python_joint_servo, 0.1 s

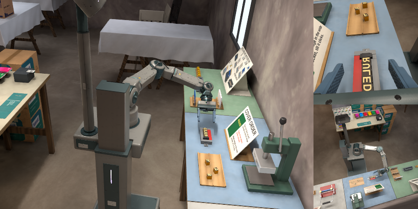R joints 10 88 -70 79 25 77 -75, 299 -451 105, -82 -9 -56, -11 99 0, 80. Torso joints 589. Base. Camera -1305 -346 1107, 86 11 -50, 16 -99 6
arm.servo_j([0.174, 1.535, -1.223, 1.371, 0.445, 1.340, -1.317])
arm.gripper.move(0.080)
torso.move(0.589)
base.move(0.000, 0.000, 0.000)

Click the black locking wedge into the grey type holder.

arm.servo_j([0.173, 1.533, -1.241, 1.304, 0.446, 1.412, -1.304])
torso.move(0.590)
